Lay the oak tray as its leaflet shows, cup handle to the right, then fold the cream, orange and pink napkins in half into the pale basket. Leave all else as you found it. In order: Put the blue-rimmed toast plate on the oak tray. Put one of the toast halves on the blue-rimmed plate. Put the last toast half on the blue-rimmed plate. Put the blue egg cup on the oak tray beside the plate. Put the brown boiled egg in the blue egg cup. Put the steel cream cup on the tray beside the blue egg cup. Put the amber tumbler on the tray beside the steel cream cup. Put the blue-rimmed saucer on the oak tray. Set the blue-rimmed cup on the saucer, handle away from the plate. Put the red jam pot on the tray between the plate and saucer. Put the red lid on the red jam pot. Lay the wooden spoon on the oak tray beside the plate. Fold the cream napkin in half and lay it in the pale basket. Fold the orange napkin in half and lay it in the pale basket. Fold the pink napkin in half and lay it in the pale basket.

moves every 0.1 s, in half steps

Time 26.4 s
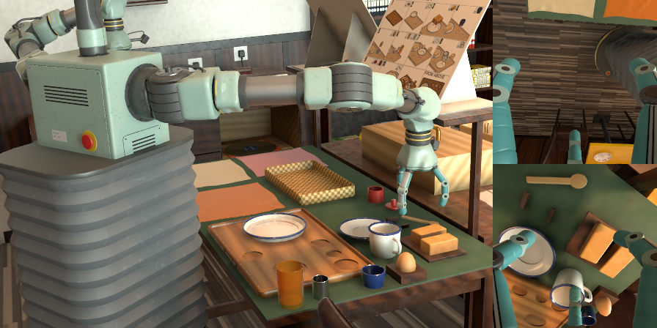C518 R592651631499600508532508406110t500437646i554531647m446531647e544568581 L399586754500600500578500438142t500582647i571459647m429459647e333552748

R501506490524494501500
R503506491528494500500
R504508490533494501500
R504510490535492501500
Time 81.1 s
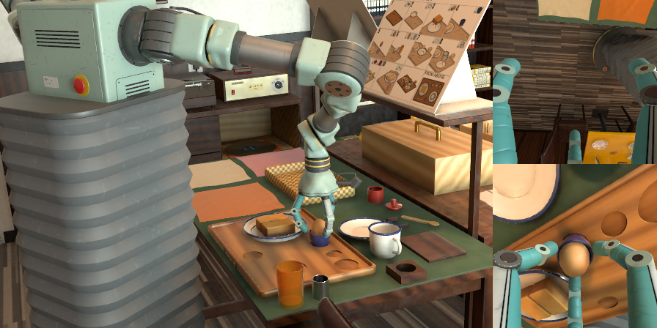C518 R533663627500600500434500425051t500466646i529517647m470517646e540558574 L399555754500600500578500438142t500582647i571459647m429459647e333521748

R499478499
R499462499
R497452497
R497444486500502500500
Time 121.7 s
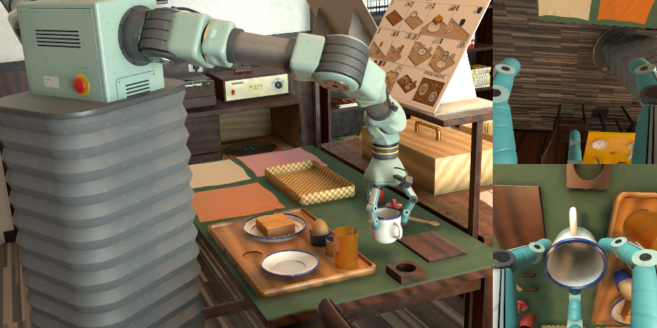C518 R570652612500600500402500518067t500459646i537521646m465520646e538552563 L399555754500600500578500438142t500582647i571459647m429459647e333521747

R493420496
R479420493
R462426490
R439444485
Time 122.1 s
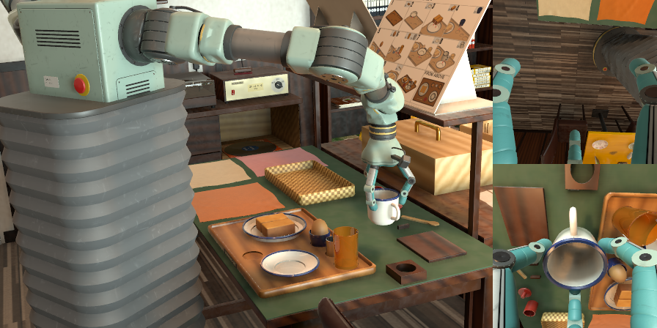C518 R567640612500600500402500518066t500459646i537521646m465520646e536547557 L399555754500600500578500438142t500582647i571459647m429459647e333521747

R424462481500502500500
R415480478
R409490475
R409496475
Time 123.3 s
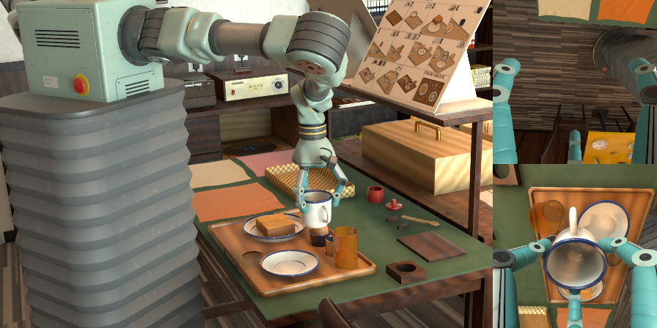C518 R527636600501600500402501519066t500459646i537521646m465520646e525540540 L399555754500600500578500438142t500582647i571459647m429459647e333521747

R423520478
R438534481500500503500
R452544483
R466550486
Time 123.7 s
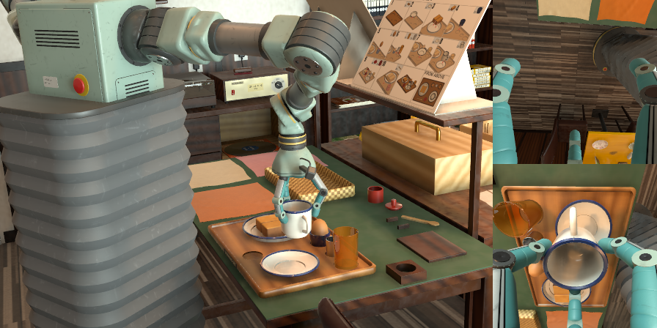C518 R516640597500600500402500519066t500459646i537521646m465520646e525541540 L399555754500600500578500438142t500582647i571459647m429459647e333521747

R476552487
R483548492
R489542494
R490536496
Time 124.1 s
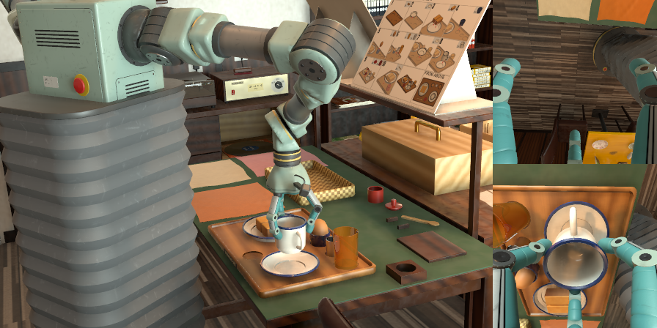C518 R513649595500600500402500519066t500459646i537521646m465520646e528544544 L399555754500600500578500438142t500582647i571459647m429459647e333521748

R493532499
R494526497
R496520499
hold
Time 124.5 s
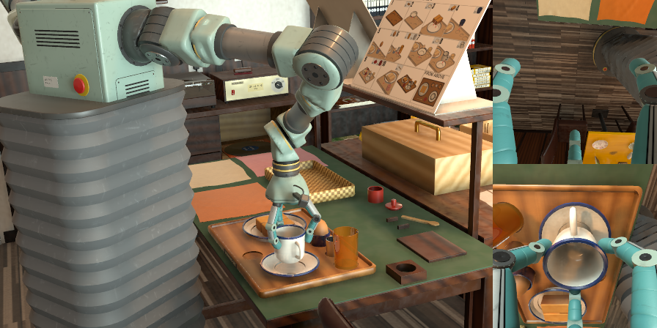C518 R512654595500600500402500519066t500459646i537521646m465520646e529547546 L399555754500600500578500438142t500582647i571459647m429459647e333521747

hold
hold
hold
R497502500
R497508500
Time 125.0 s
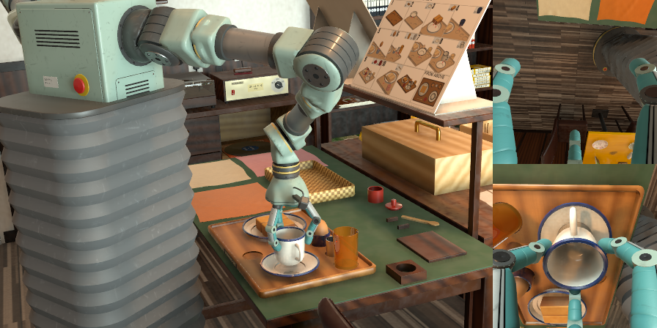C518 R512655595500600500402500519066t500459646i537521646m465520646e529548547 L399555754500600500578500438142t500582647i571459647m429459647e333521747

R497512500
R499514499
R500514500
R499514501
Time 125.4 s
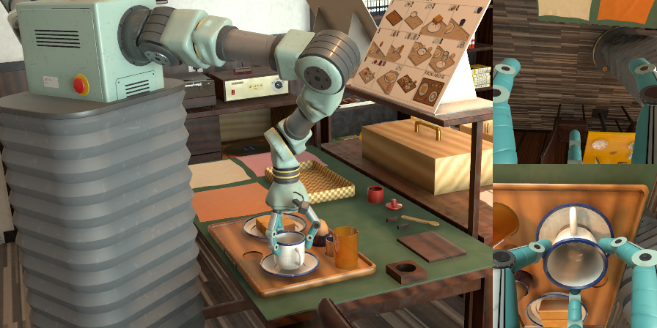C518 R512658595499600500402499519066t500459646i537521646m465520646e530549548 L399555754500600500578500438142t500582647i571459647m429459647e333521747

R497512500
R499508499
hold
R499500499
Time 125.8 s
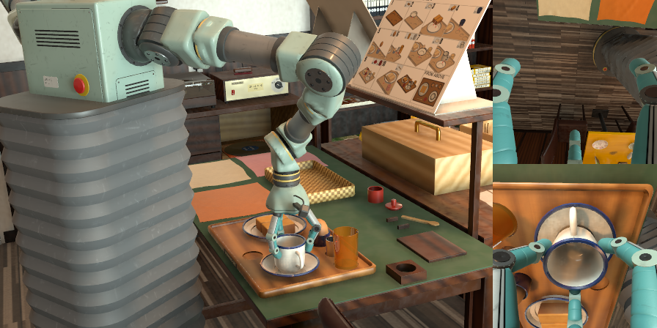C518 R512659595500600500402500519066t500459646i537521646m465520646e531551549 L399555754500600500578500438142t500582647i571459647m429459647e333521747

hold
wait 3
Re506498508
R499500499
hold
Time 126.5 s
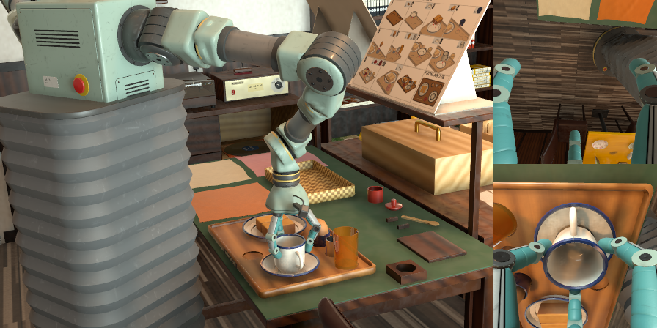C518 R512659596500600500402500519066t500459646i537521646m465520646e531551550 L399555754500600500578500438142t500582647i571459647m429459647e333521747

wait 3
Rt500508498i487493497m512493497
Rt500503499i496498499m504498499
Rt500499500i501500500m499500500
Rt500498500i502501500m498501500
Rt500497500i503502500m497502500
Rt500496500i503502500m497502500
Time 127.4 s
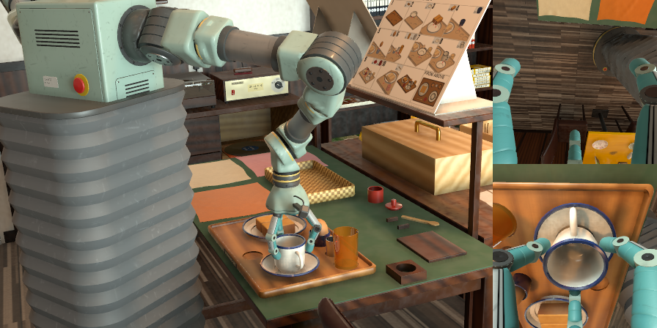C518 R512660595500600500402500519072t500456646i539522646m462522646e531550550 L399555754500600500578500438142t500582647i571459647m429459647e333521747

Rt500491500i508505500m491505500
Ri506504500
hold
hold
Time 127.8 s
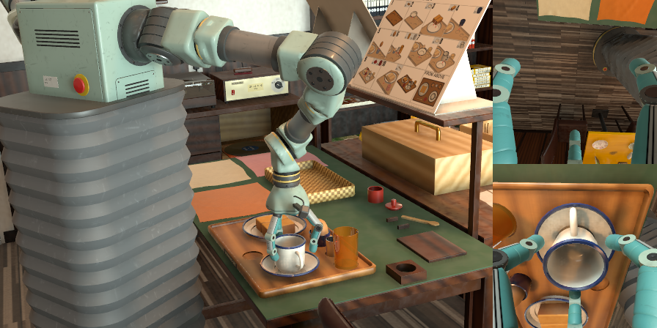C518 R512660595500600500402500519089t500448646i545526646m454526646e531550550 L399555754500600500578500438142t500582647i571459647m429459647e333521747

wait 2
R497488500
R497478500
R499464499
R499452499
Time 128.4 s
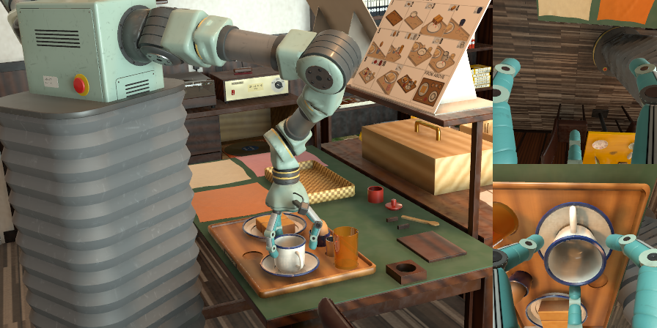C518 R512657596500600500402500519089t500448646i545526646m454527646e531549549 L399555754500600500578500438142t500582647i571459647m429459647e333521747

R504442499
R509438503501496499500
R518444507501484499500
R526454508500472500500
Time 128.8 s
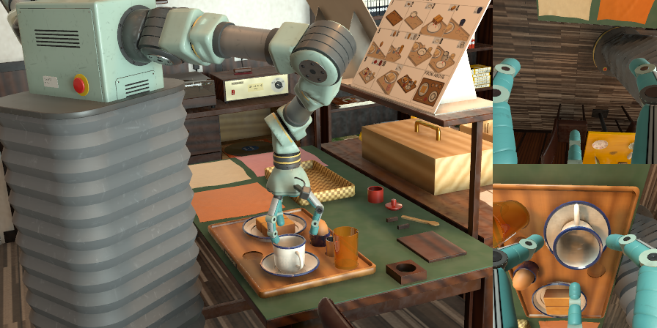C518 R513648596500600501402500517089t500448646i545526646m454527646e527544543 L399555754500600500578500438142t500582647i571459647m429459647e333521747

R534460511500462500500
R541464512499456499500
R547464515500454500500
R548464517500452500500
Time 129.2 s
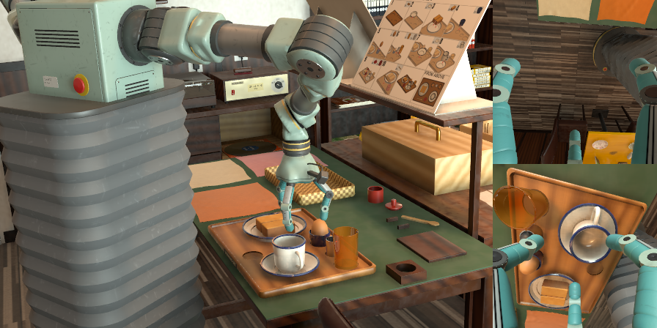C518 R520642598500600500400500495089t500448646i545526646m454527646e526542541 L399555754500600500578500438142t500582647i571459647m429459647e333521748

R550464518500452500500
R550464518500452500500
R554464519500452500500
R554464519500452500500
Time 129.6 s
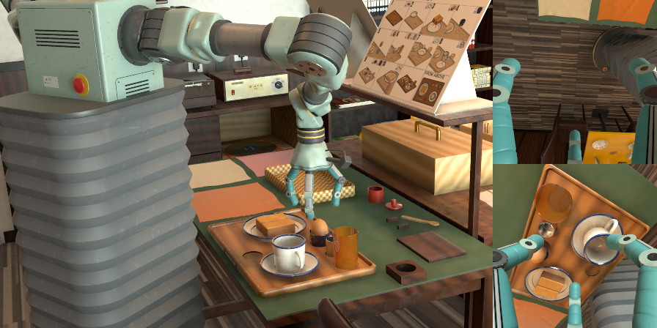C518 R528637601500600500405500469089t500448646i545526646m454527646e526541541 L399555754500600500578500438142t500582647i571459647m429459647e333521748

R552468521501452499500
R547472521501452499500
R544476521499452499500
R544478521499452499500
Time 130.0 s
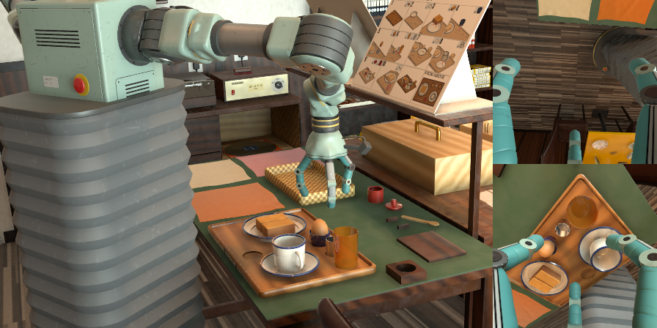C518 R536632605500600500417500445089t500448646i545526646m454527646e527541543 L399555754500600500578500438142t500582647i571459647m429459647e333521747

R544478521499452499500
R545478522500452500500
R547478524500452500500
R547478524500452500500
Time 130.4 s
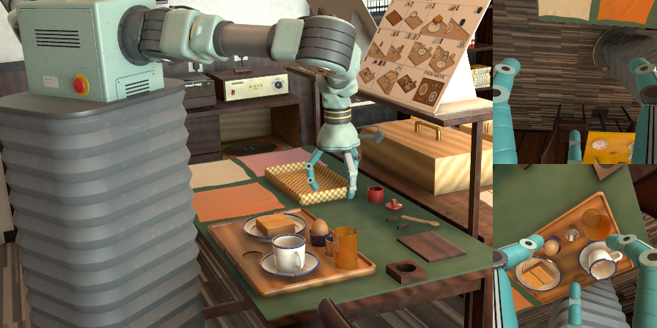C518 R544629609500600500434500425089t500448646i545526646m454527646e529542546 L399555754500600500578500438142t500582647i571459647m429459647e333521747

R547478524501452499500
R547478524501452499500
R547478524501452499500
R547478524500454500500
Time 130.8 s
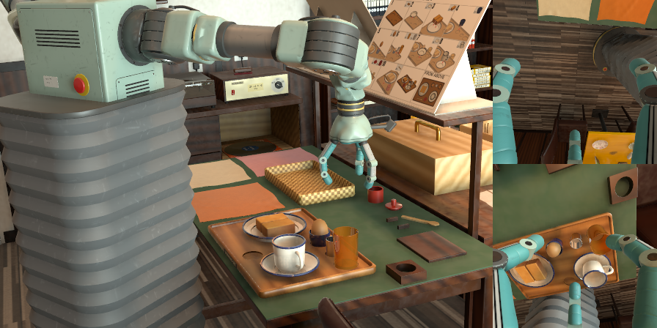C518 R552626613500600500456500410089t500448646i545526646m454527646e531543549 L399555754500600500578500438142t500582647i571459647m429459647e333521747

R545480522500456500500
R544480521499458499500
R540482520499462499500
R534484517500466500500
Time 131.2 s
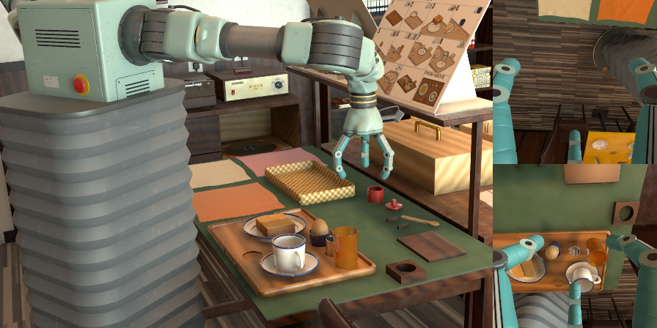C518 R559624617500600500479500402089t500448646i545526646m454527646e534544554 L399555754500600500578500438142t500582647i571459647m429459647e333521747

R528486514500470500500
R521488513501476499500
R517490508501480499500
R511490506500486500500
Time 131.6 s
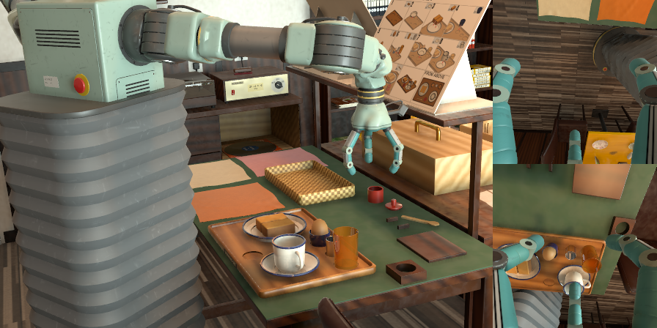C518 R563622619500600500494500400089t500448646i545526646m454527646e535544556 L399555754500600500578500438142t500582647i571459647m429459647e333521747

R507492504
hold
hold
hold
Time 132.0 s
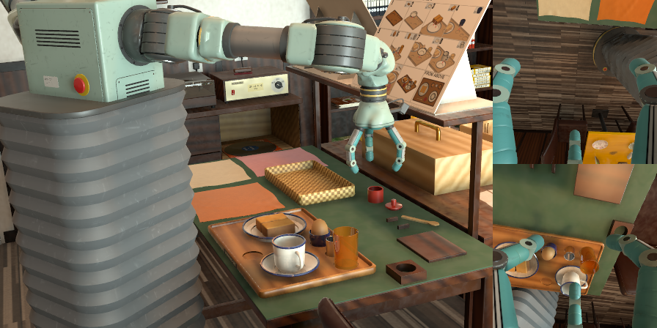C518 R564621619500600500497500400089t500448646i545526646m454527646e536544557 L399555754500600500578500438142t500582647i571459647m429459647e333521747

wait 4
R497496497
hold
hold
hold
B500501500
B504506499
B510515499
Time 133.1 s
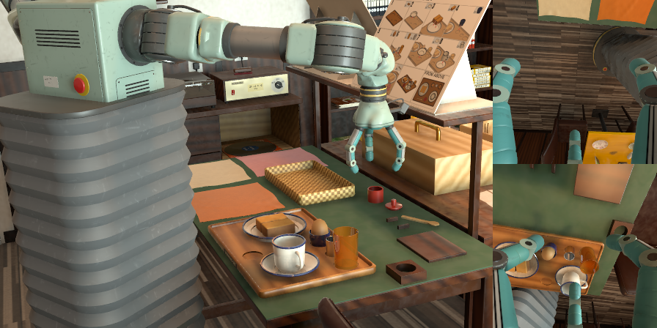C518 R564621620500600500497500400089t500448646i545526646m454527646e535544558 L399555754500600500578500438142t500582647i571459647m429459647e333521748

B518527499
B525537499
B531546499
B534552499
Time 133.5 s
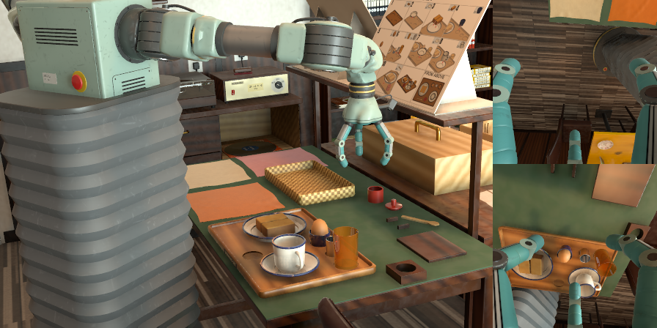C518 R559621635500600500497500400089t500448646i545526646m454527646e531545574 L395555770500600500578500438142t500582647i571459647m429459647e328521764

B536555499
B537555498
B535553498
B532548498
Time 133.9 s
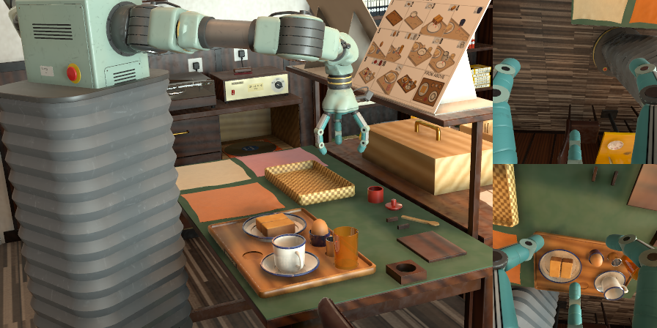C518 R550621661500600500496500400089t500448646i545526646m454527646e521544598 L386556797500600500578500437142t500582647i571459647m429459647e321521791

B527540499
B521531500
B513520500
B500501500
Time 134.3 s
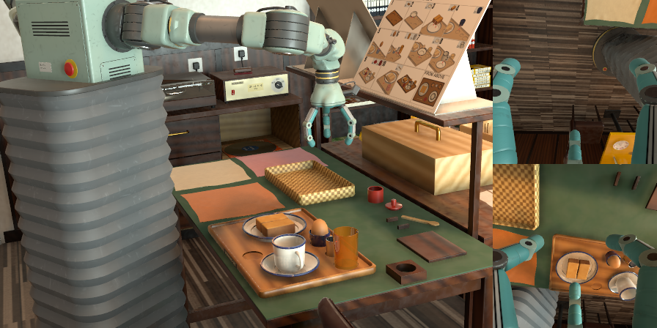C518 R546620674500600499497499400089t500448646i545526646m454527646e518544608 L382557810500600499578499437142t500582647i571459647m429459647e317521801

hold
hold
L492508520
hold
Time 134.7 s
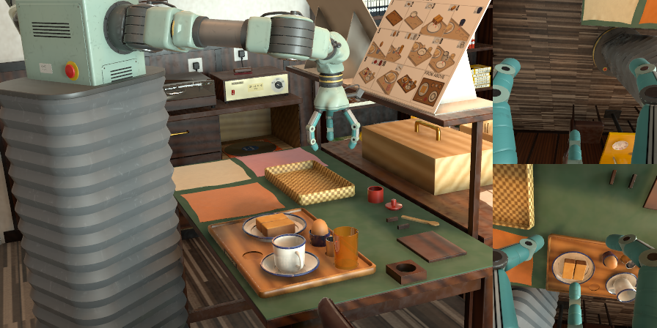C518 R547621670500600500496500400089t500448646i545526646m454527646e518544609 L384555807500600500578500437142t500582647i571459647m429459647e317521802

hold
hold
hold
hold
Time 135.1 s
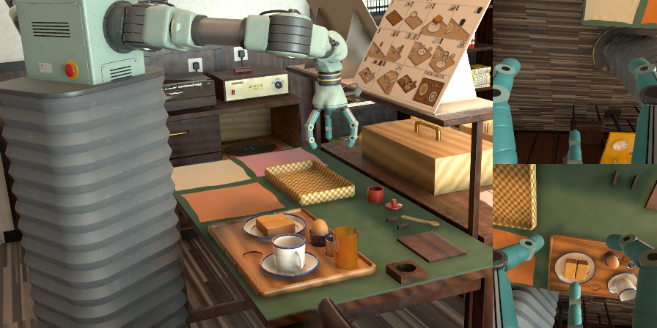C518 R547621672500600500496500400089t500448646i545526646m454527646e518544609 L383555808500600500578500437142t500582647i571459647m429459647e317521802

hold
hold
hold
hold
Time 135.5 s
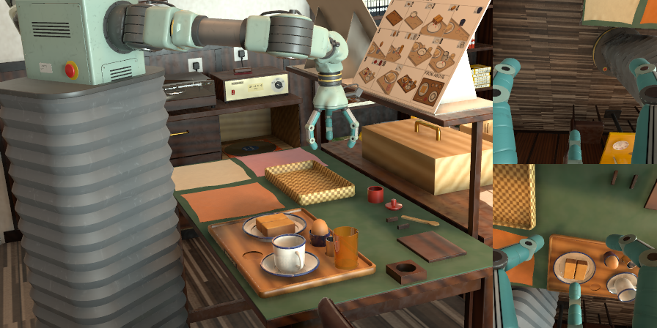C518 R547621671500600500496500400089t500448646i545526646m454527646e518544609 L383555808500600500578500437142t500582647i571459647m429459647e317521802

hold
hold
R499500499 L497500497
R499508499e501514504 L499510499e504512501
R499524499e501530504 L499526499e504528501
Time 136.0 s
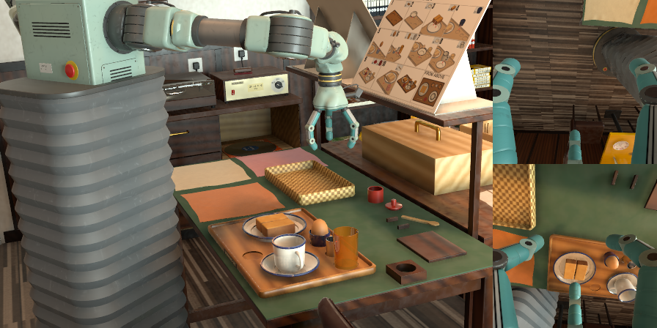C518 R547622671500600500496500400089t500448646i545526646m454527646e518545609 L383556808500600500578500437142t500582647i571459647m429459647e317521802

R499544499e501548504 L499546499e504546501
R497560500e503560506 L496562499e501560501
R497566500e503562506 L496566499e501564501
R497564500e503562506 L496564499e501564501
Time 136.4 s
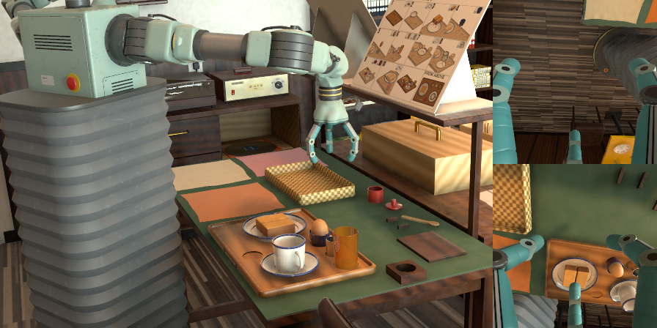C518 R547632671500600500496500400089t500448646i545526646m454527646e518553610 L383566808500600500578500437142t500582647i571459647m429459647e317529802

R499558499e501560504 L499558499e504560501
R499554499e501560504 L499554499e504558501
R497552497e501558501 L499552499e504556501
R497546497e501558501 L499546499e504552501
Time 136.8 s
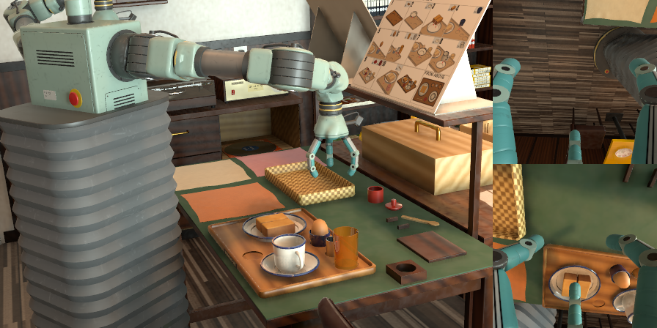C518 R547641671500600500496500400089t500448646i545526646m454527646e518562610 L383576808500600500578500437142t500582647i571459647m429459647e317539802

R497534497e500548500 L499534499e506542500
R499518499
hold
hold
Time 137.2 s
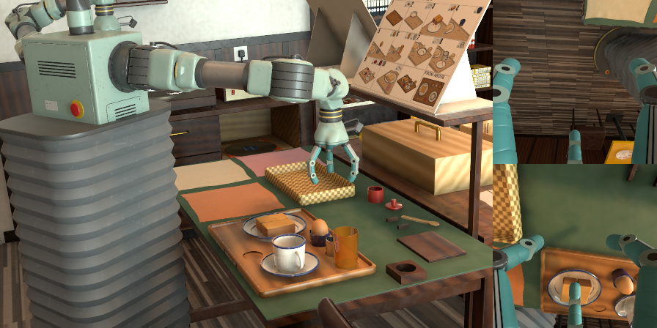C518 R547645671500600500496500400089t500448646i545526646m454527646e518568609 L383579808500600500578500437142t500582647i571459647m429459647e317544802

hold
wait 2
R504500504501500496500t500503500i497499500m503498500
R511502511503500494500t500511500i490494500m510494500
R520506520506500489500t500512500i489494500m511494500
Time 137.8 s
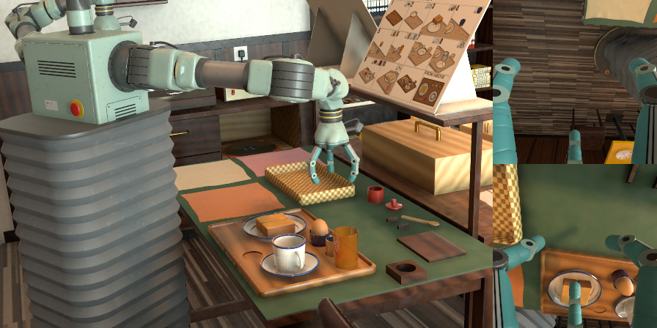C518 R548645672501600501496501400083t500451646i543525646m457525646e518568609 L383579808500600500578500437142t500582647i571459647m429459647e317544802

R528508525507500487500t500504500i495497500m505497500
R534510531508500483500t500501500i498499500m502499500
R541512538511500480500t500502500i497498500m503498500
R547516544513500476500t500509499i490494498m510494498
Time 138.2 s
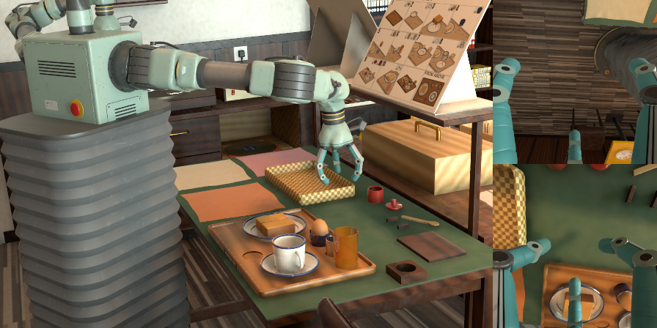C518 R553647677509599505496505400069t500457646i536521646m463521646e519569612 L383579808500600500578500437142t500582647i571459647m429459647e317544802

R553518549514500474500t500501500i498499500m502499500
R557522551513500473500t500506500i492495499m508495499
R560522553514498474500t500498501i504502501m497502501
R560524551510498479500
